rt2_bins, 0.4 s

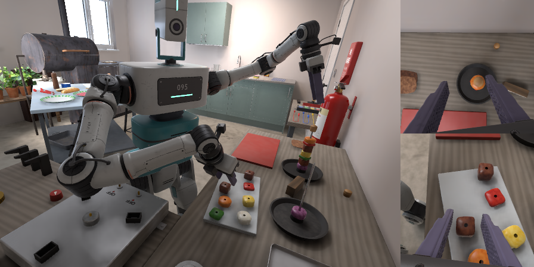R 382 33 68, -12 60 -79, 98 20 0, 49. L 472 437 334, 32 20 -93, 54 -84 0, 65. Base. Camera 762 -461 490, -68 63 -39, 66 75 6

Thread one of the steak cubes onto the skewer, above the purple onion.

0 128 128 105 128 128 131 158 128 128 128 128 128 128 126 128 128 128
